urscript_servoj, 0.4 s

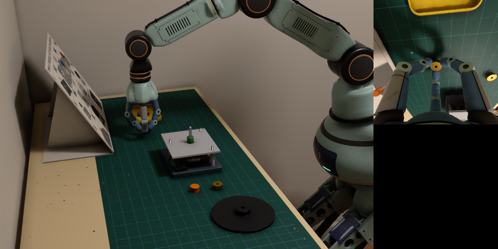R joints 5 40 65 1 65 -151, 600 -56 27, -1 0 -100, -82 57 0, 19, tips 0 -17 146, 15 10 146, -16 9 146. Torso joints 187. Base. Camera 779 1306 621, -20 -90 -40, -97 23 -3
servoj([0.0903, 0.6943, 1.1329, 0.0145, 1.1350, -2.6347])
rq_move(221)
set_thumb([0.000, -0.017, 0.146])
set_index([0.015, 0.010, 0.146])
set_middle([-0.016, 0.009, 0.146])
set_torso([0.187])
set_base([0.000, 0.000, 0.0000])

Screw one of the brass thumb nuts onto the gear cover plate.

servoj([-0.0084, 0.5972, 1.1610, 0.0018, 1.2052, -2.7375])
rq_move(247)
set_thumb([0.000, -0.006, 0.141])
set_index([0.001, 0.001, 0.138])
set_middle([-0.001, 0.001, 0.138])
set_base([0.000, 0.000, 0.0001])
